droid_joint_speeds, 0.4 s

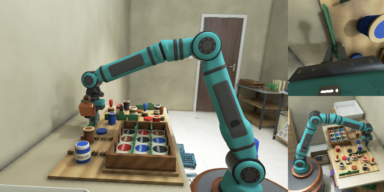R joints 14 18 94 0 67 -97, 798 -185 36, 0 0 -100, -99 12 0, 18. Camera 619 707 366, -9 -97 -21, -100 9 3

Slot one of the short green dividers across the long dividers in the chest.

[0.00, -0.01, -0.02, 0.00, 0.03, 0.00, 1.00]
